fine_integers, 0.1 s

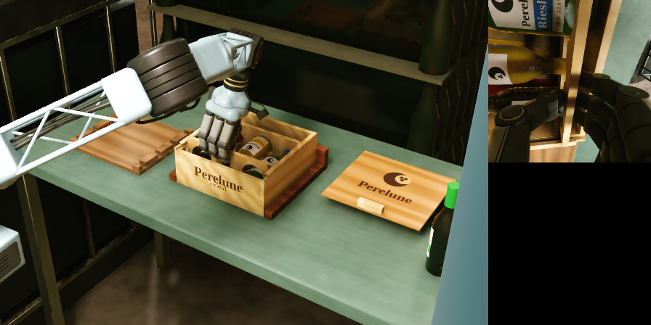R 775 -200 1007, -17 15 -98, -98 2 17, 6, tips 0 -16 176, 30 15 178, 0 14 178, -30 13 179. Base. Camera -517 -1005 1943, 73 42 -54, 49 -87 0
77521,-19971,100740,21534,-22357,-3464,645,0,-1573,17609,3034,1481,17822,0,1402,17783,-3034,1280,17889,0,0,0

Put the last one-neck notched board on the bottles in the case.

77632,-19945,99725,21088,-21737,-4392,0,0,-496,17193,3034,851,17582,0,886,17576,-3034,624,17651,-21,-1,-1
